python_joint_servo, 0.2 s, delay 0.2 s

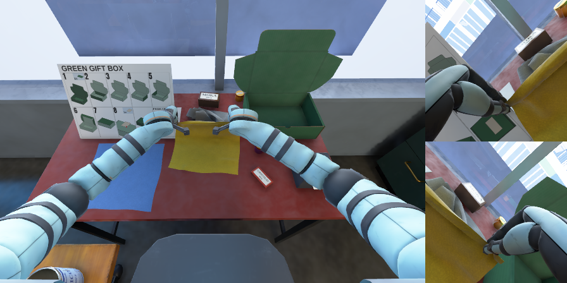R joints 42 21 -47 84 22 -76 81, 577 -73 916, 25 0 -97, 97 1 25, 0, tips 13 34 106, 14 46 106, 5 38 53. L joints 36 25 -38 82 18 -64 69, 596 147 896, 28 0 -96, -96 -1 -28, 0, tips 13 -32 106, 16 -43 105, 5 -38 53. Torso joints 343. Base. Head 0 52. Camera 88 1 1464, 58 0 -81, 0 -100 0
right.servo_j([0.734, 0.368, -0.813, 1.467, 0.384, -1.331, 1.411])
right.gripper.move(0.000)
right.move_thumb(0.013, 0.034, 0.106)
right.move_index(0.014, 0.046, 0.106)
right.move_middle(0.005, 0.038, 0.053)
left.servo_j([0.621, 0.431, -0.660, 1.426, 0.306, -1.114, 1.213])
left.gripper.move(0.000)
left.move_thumb(0.013, -0.032, 0.106)
left.move_index(0.016, -0.043, 0.105)
left.move_middle(0.005, -0.038, 0.053)
torso.move(0.343)
base.move(0.000, 0.000, 0.000)
head.move(-0.002, 0.909)

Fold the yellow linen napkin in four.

right.servo_j([0.692, 0.392, -0.803, 1.596, 0.486, -1.464, 1.422])
right.move_thumb(0.014, 0.051, 0.100)
right.move_index(0.017, 0.030, 0.099)
left.servo_j([0.582, 0.438, -0.627, 1.527, 0.426, -1.276, 1.210])
left.move_thumb(0.014, -0.049, 0.100)
left.move_index(0.016, -0.029, 0.100)
